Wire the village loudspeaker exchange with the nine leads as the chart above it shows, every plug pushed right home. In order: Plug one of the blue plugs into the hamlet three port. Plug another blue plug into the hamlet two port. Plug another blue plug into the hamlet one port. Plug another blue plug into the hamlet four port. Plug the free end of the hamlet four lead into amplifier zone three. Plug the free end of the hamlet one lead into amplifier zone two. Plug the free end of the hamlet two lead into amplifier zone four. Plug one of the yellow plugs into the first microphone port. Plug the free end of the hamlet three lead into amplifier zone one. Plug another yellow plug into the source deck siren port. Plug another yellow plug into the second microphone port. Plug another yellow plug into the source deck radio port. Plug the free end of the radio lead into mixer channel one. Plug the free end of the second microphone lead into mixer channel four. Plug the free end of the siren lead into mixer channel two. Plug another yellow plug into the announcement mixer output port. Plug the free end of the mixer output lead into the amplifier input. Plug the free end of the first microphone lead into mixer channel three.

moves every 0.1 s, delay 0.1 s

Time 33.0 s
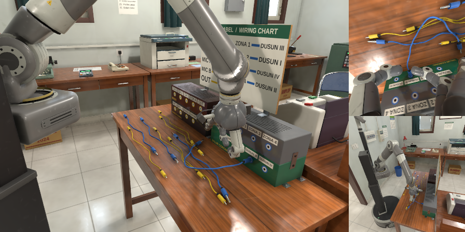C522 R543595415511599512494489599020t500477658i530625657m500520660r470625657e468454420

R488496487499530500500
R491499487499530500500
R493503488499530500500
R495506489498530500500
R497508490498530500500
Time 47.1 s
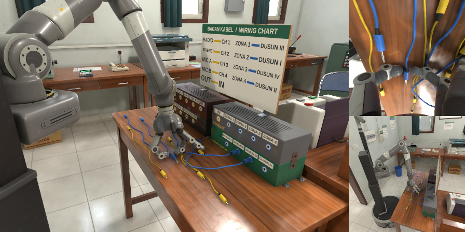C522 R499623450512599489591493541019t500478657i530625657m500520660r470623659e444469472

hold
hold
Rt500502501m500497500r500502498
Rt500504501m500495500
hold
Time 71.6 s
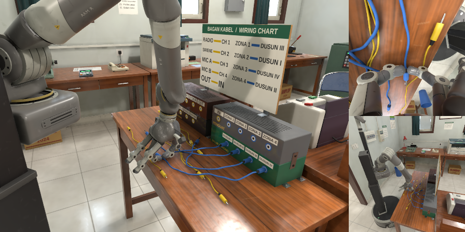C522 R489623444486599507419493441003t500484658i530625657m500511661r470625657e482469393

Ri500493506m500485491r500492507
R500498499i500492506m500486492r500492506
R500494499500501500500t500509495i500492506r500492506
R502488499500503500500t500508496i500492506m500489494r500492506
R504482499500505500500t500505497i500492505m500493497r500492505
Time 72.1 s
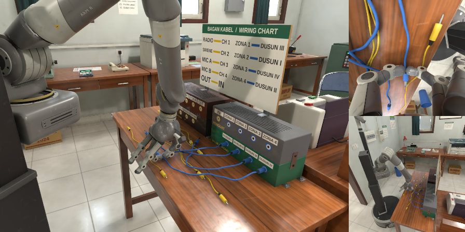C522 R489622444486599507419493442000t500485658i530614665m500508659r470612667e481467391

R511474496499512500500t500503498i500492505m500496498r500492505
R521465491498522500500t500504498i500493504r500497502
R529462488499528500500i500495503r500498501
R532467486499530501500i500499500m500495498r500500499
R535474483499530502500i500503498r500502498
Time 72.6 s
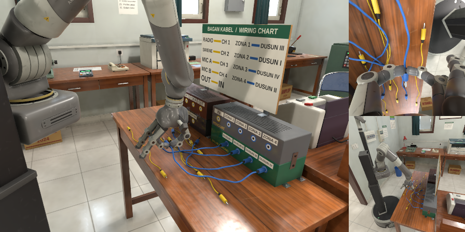C522 R499605439490599510403492475001t500484658i530604672m500509660r470605671e470456384

R537480482499530501500i500505497r500504497
R538484479498531501500i500506497r500505497
R539485478498530501500i500505497r500505497
R540486478499530501500i500504497r500504497
R540486478499530501500i500503498r500504498
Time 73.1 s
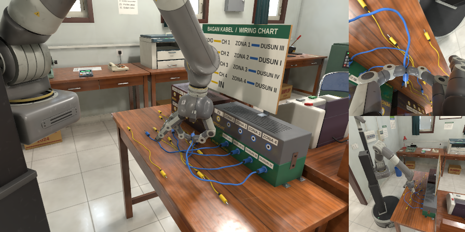C522 R520594428494599512406490533001t500485658i530610668m500509660r470610668e468455381

R539487479499530501500
R539489481499530501500
R539495486499529501500
R538504493500526501500r500501499
R531510500500520501500
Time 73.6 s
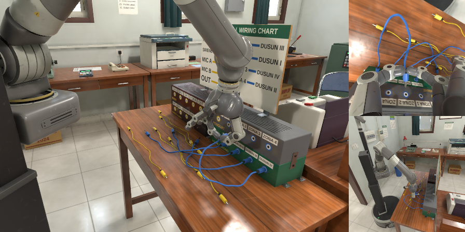C522 R542589418498599514440488579001t500485658i530613666m500509660r470614666e473459383

R522511503500513500500
R512508504499507499500r500499500
R505504502
R502502501
hold
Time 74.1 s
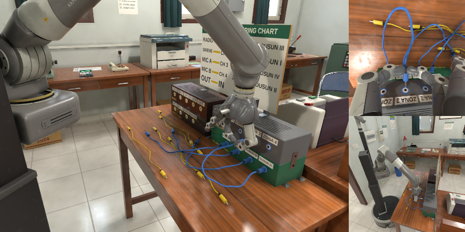C522 R551593419500599513456488589001t500485658i530613666m500509660r470613666e477464386

Ri500497502r500498502
Ri500495503r500496503
Ri500495503r500494504
R502500501500501500500i500495503
R506500505500501501500
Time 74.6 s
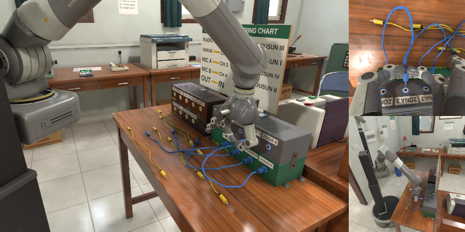C522 R551594419500599513456488589001t500485658i530608669m500509660r470608669e478464386

R507500506500501501500
R506500504r500498501
R504499502
R504499502
R504500503
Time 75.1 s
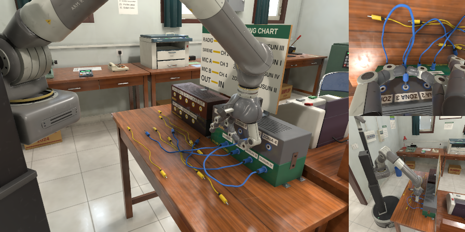C522 R555594421499599513457488589001t500485658i530607670m500509660r470606670e479466388

R504500503
R505500503501499500500
R506500503501497499500
R506499503501495498500
R506498505502492497500
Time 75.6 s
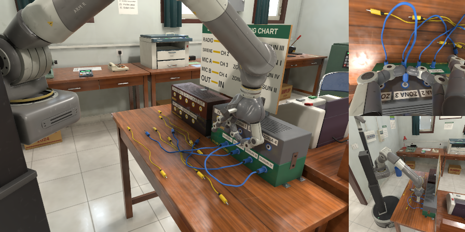C522 R557594423500599514453487587001t500484658i530606670m500509660r470606670e481468388

R508498505502492496500r500501500
R508499505501495497500i500502499r500503499
R509498506i500503498r500504498
R510497507i500504497r500504497
R511498508i500504497r500503497
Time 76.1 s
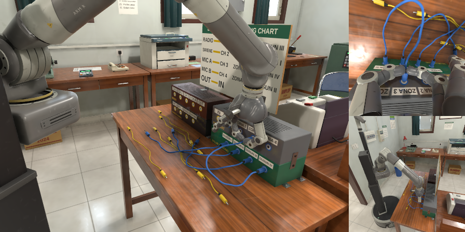C522 R560594424501599516447487584001t500484659i530609669m500509660r470609669e482470387

R510498507i500504498r500503498
R508498506i500503498r500503498
hold
R505498504
R502498502
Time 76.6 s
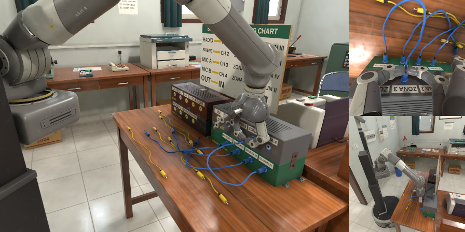C522 R561594425501599516447487584001t500484659i530613666m500509660r470613666e483471388

R500499501501498499500
hold
R500499502
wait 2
Rt500504498i500502499m500496498r500502499
Rt500500498i500506496m500502499r500506496
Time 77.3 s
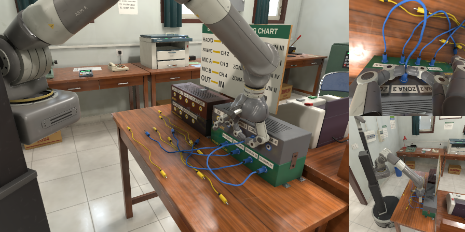C522 R561594425502599517446487583001t500484659i530613666m500509660r470613666e482470387

Rt500495499i500509493m500509500r500510492
Rt500494499i500509492m500511500r500509492
Rt500494500i500507494m500510501
Rt500495500
Rt500498500m500502500
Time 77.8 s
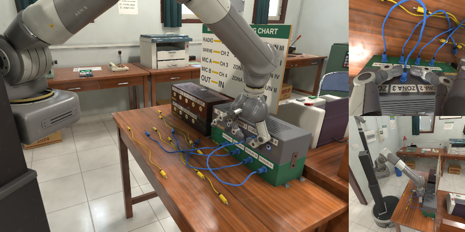C522 R561593425502599517445487583018t500478658i530625657m500520660r470624657e482470387

hold
R498496499
R494490498t500501500
R487482497499497500500
R477475499499494500500
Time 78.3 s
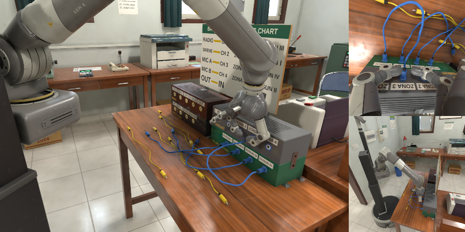C522 R559591425502599517445487582019t500477658i530625656m500520660r470624657e481468386

R468476507500489500500
R460483518500484500500
R457493527500481500500e484482501
R457502533500480500500e489488504
R458508535500480500500e494493509
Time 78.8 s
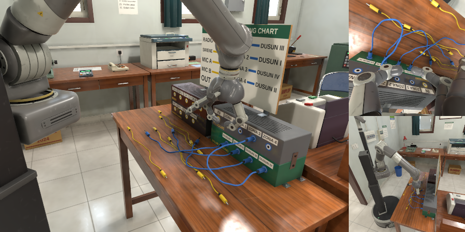C522 R537582436499599516422489561019t500478658i530625656m500520660r470624657e469454387

R459510536500481500500e497495511
R460512536500481500500
R460513535500481499500
R460514535500481499500
R460515535500482500500
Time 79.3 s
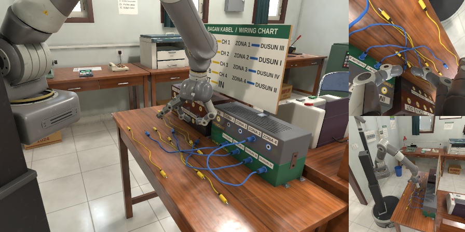C522 R517589453495599514406491532019t500478658i530625656m500520660r470624657e468452393

R460516535501481500500
R460517535501481500500
R460517534501482499500
R461517534501482499500
R461518534501481500500
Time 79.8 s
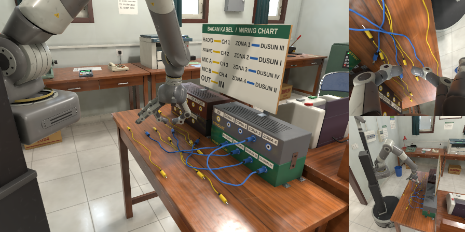C522 R495598473491599513400492496019t500478658i530625656m500520660r470624657e471455405

R462520534501481500500
R465522530501482499500
R470522525500484499500
R478518519500488500500
R485513513501492500500
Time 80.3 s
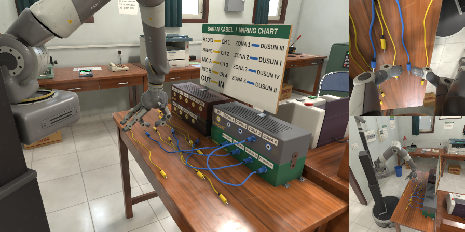C522 R475610490488599509408493462019t500478658i530625656m500520660r470624657e475463424

R492507507501496500500
R496503503
R499501501500499500500
hold
hold
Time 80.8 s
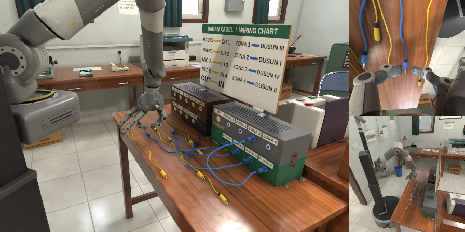C522 R473612492488599510410493458019t500478658i530625656m500520660r470624657e476465427

R500510500
R500520500
R500522501
R500518501
R499513499
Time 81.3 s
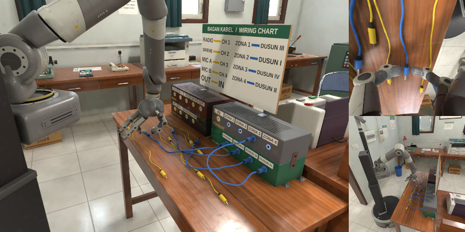C522 R473621492487599509410492458019t500478658i530625656m500520660r470624657e479471431

R500508500
R500504500
R500502500
hold
hold
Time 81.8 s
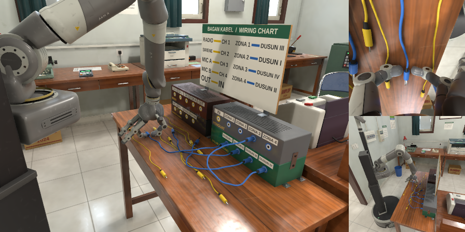C522 R473623492488599510410493458018t500478657i530625656m500520660r470624657e479472433

Rt500499501
Rt500503501m500496500
Rt500504500m500495500
hold
Rt500504500m500495500
Rm500495500
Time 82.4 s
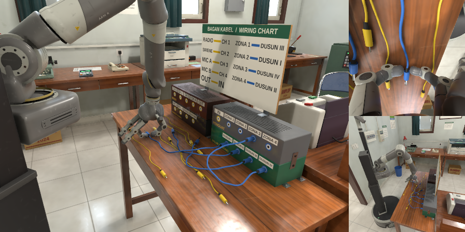C522 R473623492488599510410493458012t500481657i530625656m500516660r470624657e479472433

Rt500503501m500495500
Rt500503501m500495500
Rt500504500m500495500
Rt500500499i500499501m500498498r500500501
Rt500505497i500494505m500491495r500497503
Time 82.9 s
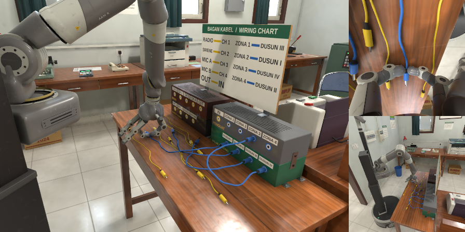C522 R473623492488599510410493458003t500484658i530625656m500511661r470624657e479472433

Rt500508496i500493506m500486492r500493506
Rt500509496i500493506m500486492r500493506
R500500500i500492506r500492506
R500496500t500506497i500492506m500491495r500492506
R501491499500501500500t500504498i500492506m500494497r500492506
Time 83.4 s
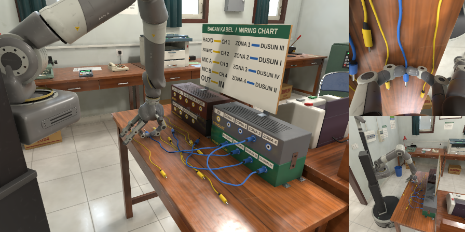C522 R473623492488599510410493458000t500485657i530616664m500508659r470617664e479471432

R502488498500502500500t500503499i500492505m500496498r500492505
R504486496500503500500i500494504m500495498r500492505
R513473490500510500500r500495503
R521460482499517501500i500497501r500497502
R529459474499522501500i500499500
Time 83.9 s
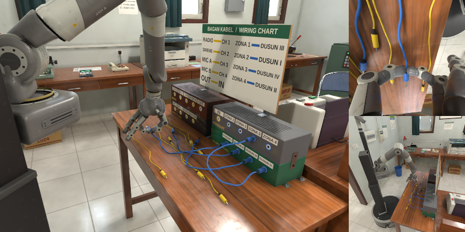C522 R477612489489599511405493469001t500485658i530606671m500509660r470606671e475462423

R534467469499524501500i500501499r500501499
R537476465498525501500i500503498r500503498
R539482462498525502500i500504498r500504497
R540486461499525502500i500505497r500505497
R541489460499524501500i500505497r500504497
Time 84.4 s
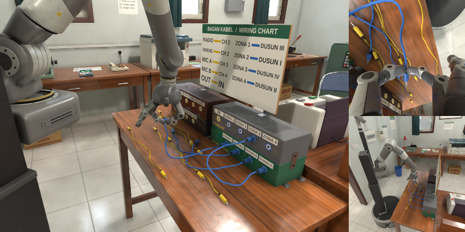C522 R494598473492599512401491510001t500485658i530607669m500509660r470607669e470454408

R540489460498524501500r500504498
R540489460498524501500i500503498
R540489460499525501500r500502499
R540489460499525501500
R541490462499525501500
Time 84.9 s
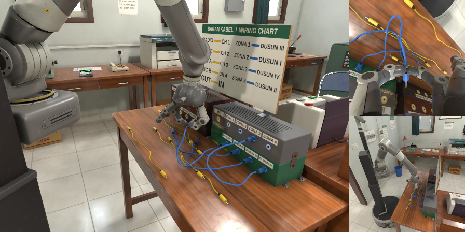C522 R519591448496599513420489559001t500485658i530613666m500509660r470613666e468452395

R541494465499524502500
R541502474500522502500
R539509485500519501500
R528511495499513500500
R517510501499507499500
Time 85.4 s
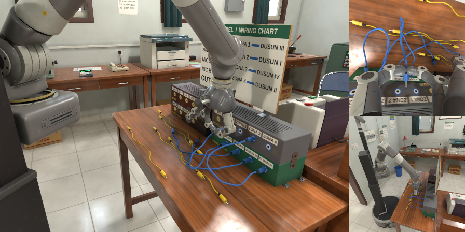C522 R539591434498599514449487585001t500485658i530613666m500509660r470613666e473457392

R508506502500503499500
R503502501
R501500501500500499500
Ri500499501r500499501
Ri500496502r500496502
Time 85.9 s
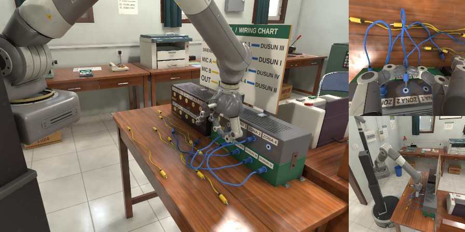C522 R544594434500599514455487588001t500485658i530613666m500509660r470613666e476461393

Ri500495503r500495503
R501500501500501500500i500495503
R504500503500502500500i500497502r500497502
R508500506500503500500
R508500505500503500500
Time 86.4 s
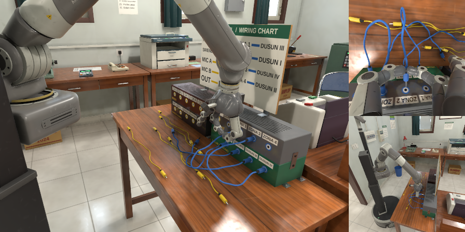C522 R545594435500599514457488589001t500485658i530607670m500509660r470608669e477462394

R505500503
R503499502i500499501r500499501
R503499502
R504500503
R505500503500499499500
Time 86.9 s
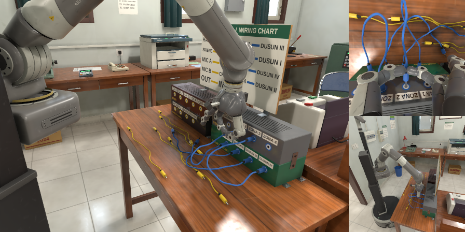C522 R548594437500599514459487590001t500485658i530606670m500509660r470607670e478463395

R506500503500498499500
R506500503500496499500
R506499504501492498500
R507499506502490497500i500501499r500501499
R508499505501492498500i500502498r500502498
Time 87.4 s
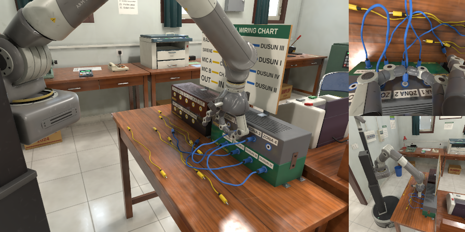C522 R551594438501599515451488586001t500485658i530606671m500509660r470606671e479465395

R509498505501495498500i500504498r500504497
R510497507i500505497r500504497
R511498508r500504497
R510498507i500503498r500504498
R509498506
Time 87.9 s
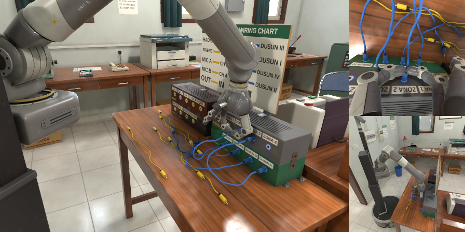C522 R554594440502599516446488583001t500485658i530611668m500509660r470610667e481467395

R509498506500499499500r500502499
R508498506
R505499504
R501499502
hold
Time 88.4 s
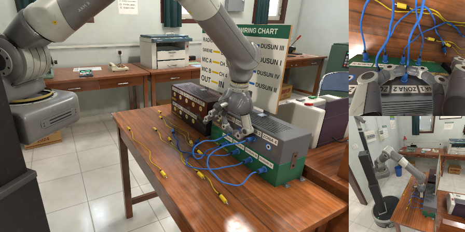C522 R553594440502599516446488583001t500485658i530613666m500509660r470613666e481466395

hold
Ri500501499
Rt500501498i500504497m500498498r500503498
Rt500496499i500508494m500506499r500508494
Rt500493501i500511492m500510500r500511491
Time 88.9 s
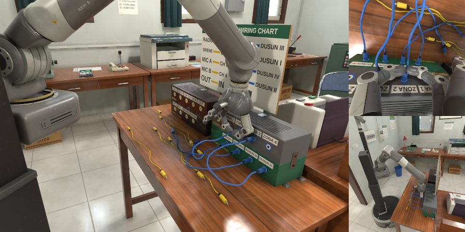C522 R553594440502599516446488583002t500484658i530615665m500509660r470614665e481466395

R501499502m500511500
Rt500493501
Rt500495500m500503500
Rt500498499
R499499500t500500499
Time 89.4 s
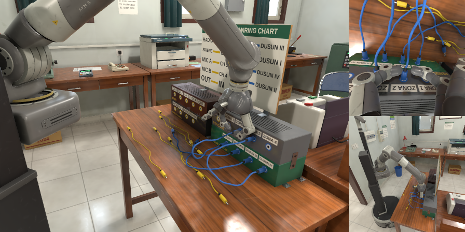C522 R554594440502599516445488583020t500477658i530623658m500520660r470624657e481466395

R496493499500499500500t500501500
R491485498500498500500e491489493
R481476500500495500500
R472473506500490500500
R465482522500484499500
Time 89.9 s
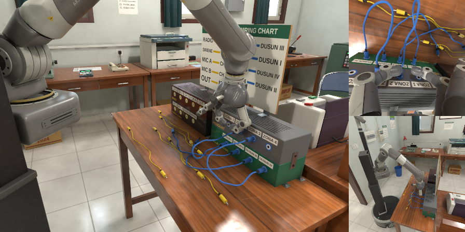C522 R546584441501599516438488578019t500477658i530623658m500520660r470624657e474458393

R462496536499480499500
R463508543499479499500
R465515545500479500500
R467520544500480500500
R468522544500481499500
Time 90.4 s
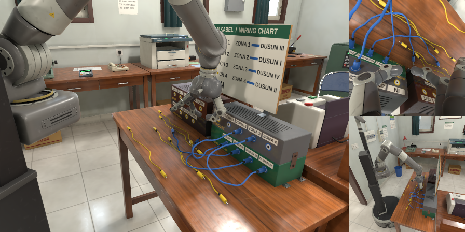C522 R526589464497599515413490548019t500477658i530623658m500520660r470624657e473457402

R468523544501480499500
R468523543501480499500
R469525542501481499500
R470527542501481499500
R472527537501482499500
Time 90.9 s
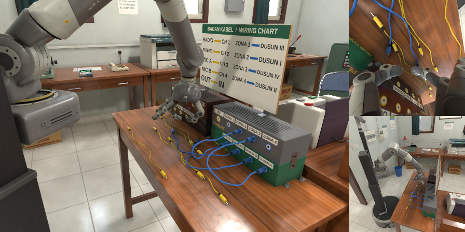C522 R509603488494599514401492512019t500477658i530623658m500520660r470624657e479465417

R476526531501484499500
R484519522501489499500
R490513514501493499500
R495506507501496500500
R498502502
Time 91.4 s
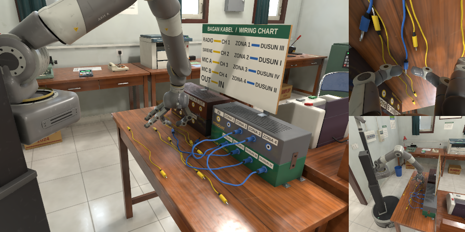C522 R501612499492599513401493493019t500477658i530623658m500520660r470624657e481472426

hold
R499500500
hold
R500500500
R501502500
R500511501
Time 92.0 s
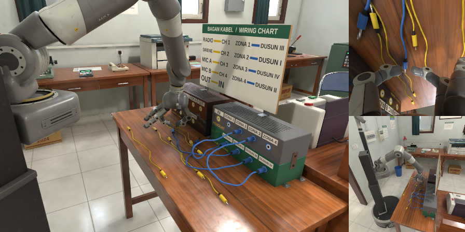C522 R501612499492599514401493492019t500477658i530623658m500520660r470624657e482473426

R500519501499501499500
R500521501
R500518500
R499513500
R500508500
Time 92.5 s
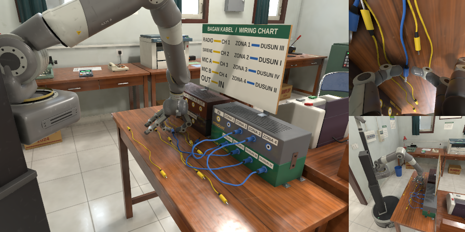C522 R501622499492599513400493493019t500477658i530623658m500520660r470624657e484479430

R500505500
hold
hold
Rt500504500m500495500
hold
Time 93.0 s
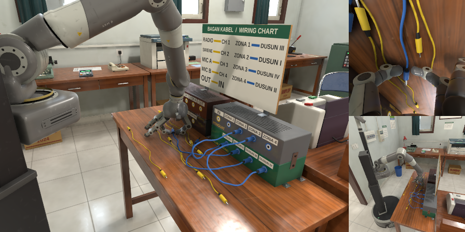C522 R501623499493599513400494493019t500478658i530623658m500520660r470624657e484479431

Rt500504500m500495500
Rt500504500m500495500
Rm500495500
Rt500503500m500495500
Rt500499500m500499500
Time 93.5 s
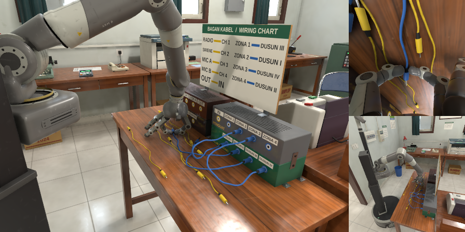C522 R501623499493599513400494493008t500482658i530623658m500513660r470624657e484479431

Rt500503499i500500499m500494497r500498502
Rt500506497i500496503m500489494r500494505
Ri500492506r500493506
R500498500i500492506m500494497r500492506
R500493499t500504498i500495504m500496498r500492506
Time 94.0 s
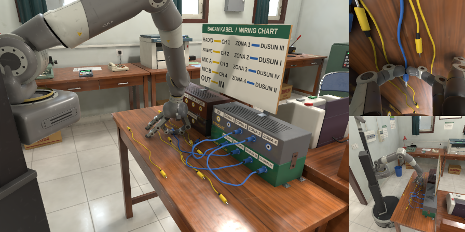C522 R501623499493599513400494493001t500484657i530614666m500508658r470619661e484479431

R501490498500501500500t500503499i500499500m500497499r500492506
R501489498i500504497r500493505
R503482495500502500500i500506495
R506469490500505501500i500507494r500498501
R511459483500508501500i500507495r500501500
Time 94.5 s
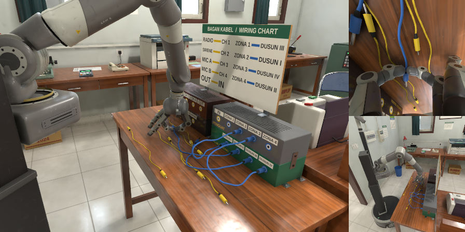C522 R501618498493599513400494495001t500484658i530609669m500509659r470610668e482475428

R516455474499511501500i500507495r500502499
R519459466499513501500i500507495r500502498
R522466459499515501500r500502498
R524473454499516502500i500503498
R525481451499516502500
